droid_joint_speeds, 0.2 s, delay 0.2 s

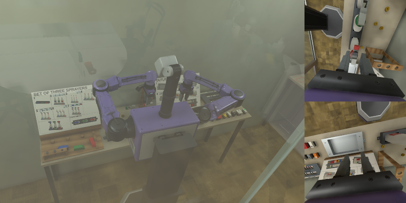R joints 132 82 51 124 -49 -109 73, 406 -337 274, 1 0 -100, -4 100 0, 34. L joints 100 12 89 97 -45 -110 32, 416 -53 297, 1 0 -100, 100 3 1, 32. Torso joints 824. Base. Camera -717 455 1361, 68 -33 -65, -34 -93 12

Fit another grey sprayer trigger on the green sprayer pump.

[0.00, 0.04, 0.00, -0.01, -0.01, -0.01, -0.03, 0.64, -0.04, 0.87, 0.02, 0.69, 0.00, -0.07, -0.14, 0.66, 0.000, 0.000, 0.000, 0.00]
